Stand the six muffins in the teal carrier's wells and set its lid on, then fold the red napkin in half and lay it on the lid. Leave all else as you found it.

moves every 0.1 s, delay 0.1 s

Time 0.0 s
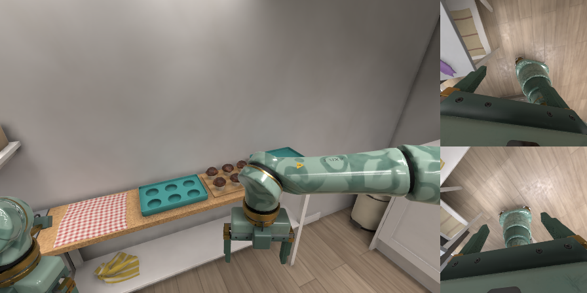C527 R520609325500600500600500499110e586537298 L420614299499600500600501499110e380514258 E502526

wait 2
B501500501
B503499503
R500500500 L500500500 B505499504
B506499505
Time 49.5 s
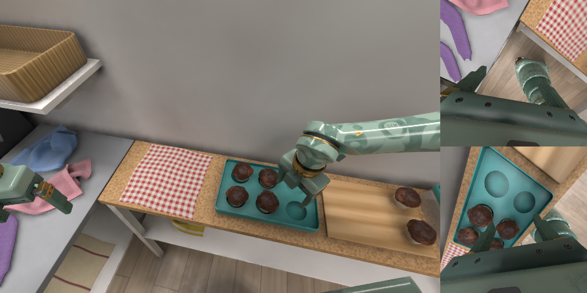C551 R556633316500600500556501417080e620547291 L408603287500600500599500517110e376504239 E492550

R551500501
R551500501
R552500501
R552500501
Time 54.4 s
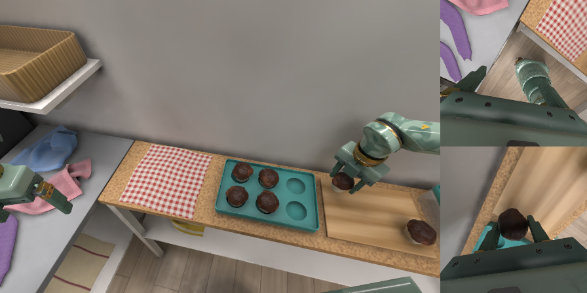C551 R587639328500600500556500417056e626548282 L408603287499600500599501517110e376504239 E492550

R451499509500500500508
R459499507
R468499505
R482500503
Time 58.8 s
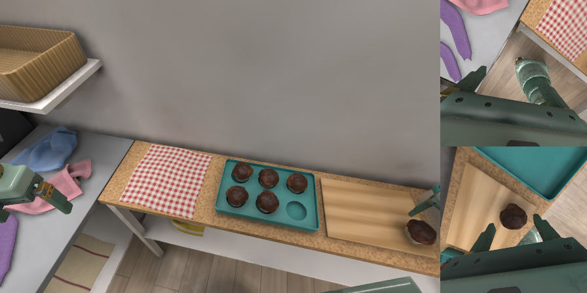C551 R637640295500600500556500417080e640540238 L408603287499600500599501517110e376504239 E492550

R500521500500500500496
R499517500500500500497
R500509500
R500502500501500500497
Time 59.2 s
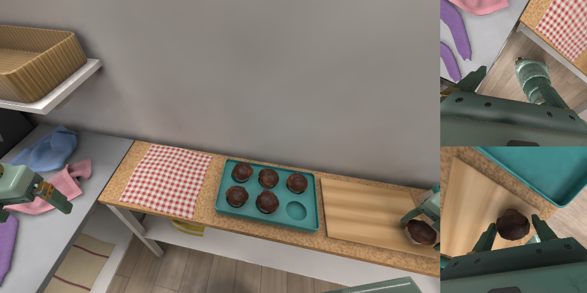C551 R637647295500600500556500417071e640541244 L408603287499600500599501517110e376504239 E492550

hold
R500499499500500500497
hold
R500500500500500500497
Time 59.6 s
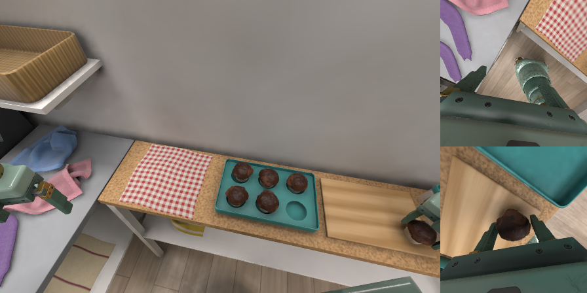C551 R637647295500600500556500417068e640541243 L408603287499600500599501517110e376504239 E492550

hold
R500500499500500500497
hold
hold
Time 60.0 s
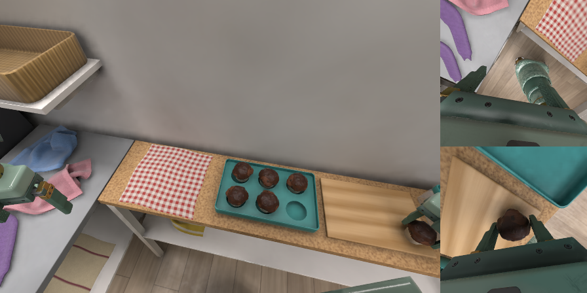C551 R637647295500600500556500417064e640541243 L408603287499600500599501517110e376504239 E492550

R499498500500500500497
R495489501
R487479503
R471479507500500500497e501500495
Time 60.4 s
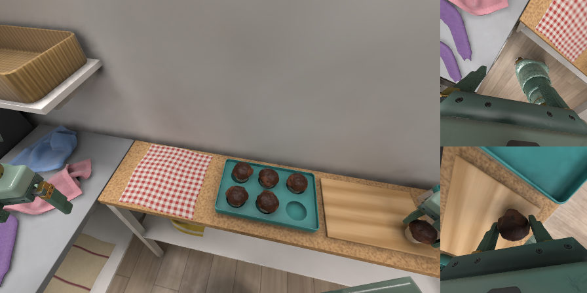C551 R634643295500600500556500417062e640540241 L408603287499600500599501517110e376504239 E492550

R457485510500500500496e500503505
R450492512500500500508e499504517
R449497512500500500508
R449499512
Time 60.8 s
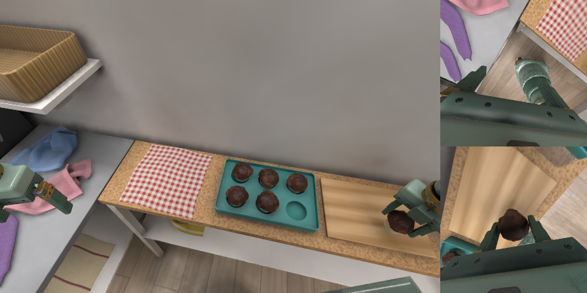C551 R613639300501600500556500417059e640542247 L408603287499600500599501517110e376504239 E492550

R449499511500500501500
R449499512
R450500512500500501508
R449500511
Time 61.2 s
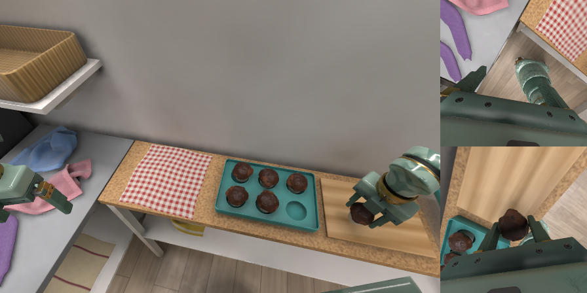C551 R590639305500600500556500417058e636545264 L408603287499600500599501517110e376504239 E492550

R449499511e481505545
R449499512500500500500e477506546
R452499511500500500508e474508542
R459500509
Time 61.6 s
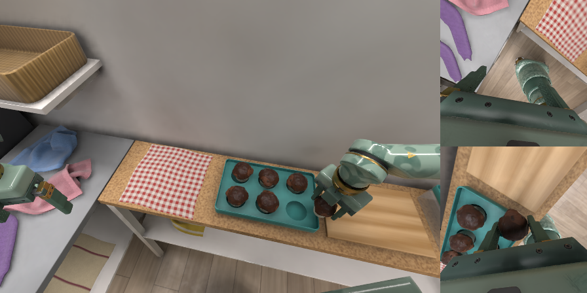C551 R566639310501600500556500417057e626548283 L408603287499600500599501517110e376504239 E492550

R468499507
R482499504
R493500501
hold
